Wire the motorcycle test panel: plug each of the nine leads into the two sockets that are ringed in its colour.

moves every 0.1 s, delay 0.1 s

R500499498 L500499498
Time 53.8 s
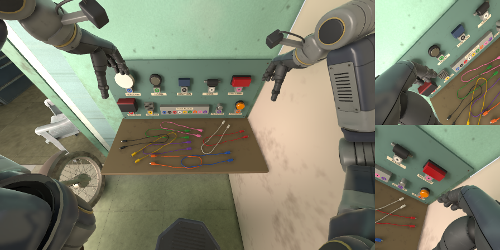C550 R571568351500600500514500599096t515488623i521606624m504606625r487607622l472604602e606572286 L449553334500600500486500401096t515512623i521394624m504394625r487393622l472396602e385544282

Lm500502500
Li498500500m500519499r500511501l500502501
R500500499 L500500499i496500500m500544485r500542494l502524507
Li495500500m501556462r502564467l506554496
Lm502542456r503552448l507562468
Li498500500m502519468r502525456l504539454
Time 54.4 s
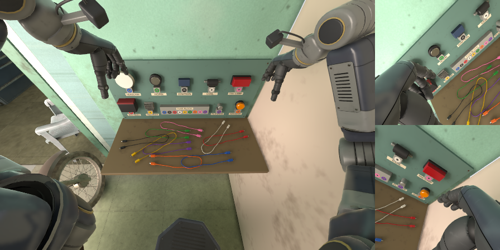C550 R571568351500600500514500599096t515488623i521606624m504606625r487607622l472604602e606572286 L449553334500600500486500401076t515512623i517395624m505447600r488449604l476436606e384544282

Ll502512462
Lm501501493r500500495
Lm500500495r500499495l501499494
Rm500498500 Lr500500498
Ri498500500m500481499r500489501l500498501 Lr500500498l500500499
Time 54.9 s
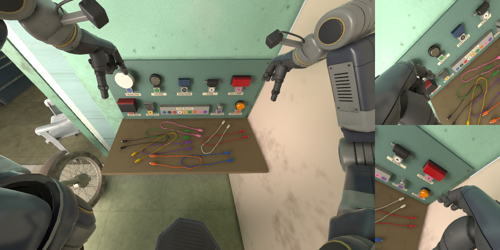C550 R571568351500600500514500599096t515488623i521606624m504606625r487607622l472604602e606572286 L449553334500600500486500401072t515512623i516395624m506457575r490460568l479461560e384544282

Ri496500500m500456485r500458494l502476507 Lr500500498
Ri495500500m502444462r502436467l506446496 Lr500500498
Rm502458456r503448447l507438468
Ri498500500m502481468r502475456l504461454 Lr500500499
Rl502488462
